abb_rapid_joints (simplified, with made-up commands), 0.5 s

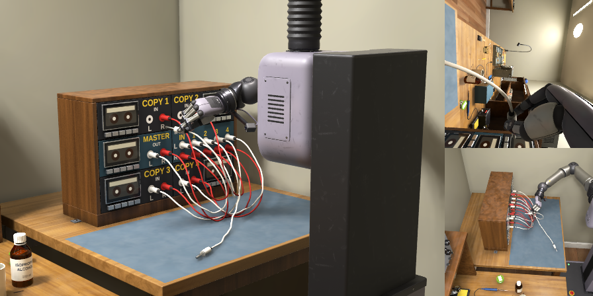R joints 88 70 83 115 151 28 63, 480 -60 1056, 60 47 -65, -32 88 35, 2, tips 13 30 105, 13 51 106, 6 38 53, -8 36 47. Torso joints 822. Base. Camera -802 1023 1334, 71 -68 -19, -69 -72 0
MoveAbsJ [87.9,70.3,83.1,115.5,151.3,28.0,62.6], v10, fine, tool0;
g_MoveTo 1.6;
Set_thumb [12.6,30.4,104.7];
Set_index [12.8,51.4,105.8];
Set_middle [5.5,37.8,52.5];
Set_ring [-8.3,35.9,46.7];
Set_torso [821.9];
Set_base [0.0,0.0,0.0];

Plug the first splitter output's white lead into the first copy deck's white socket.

MoveAbsJ [94.3,62.7,77.9,105.1,145.7,15.3,80.7], v200, fine, tool0;
g_MoveTo 0.0;
Set_thumb [14.6,46.9,98.7];
Set_index [15.8,34.9,99.8];
Set_middle [5.5,37.9,52.5];
Set_ring [-8.3,35.7,46.9];
Set_base [0.2,0.0,0.0];
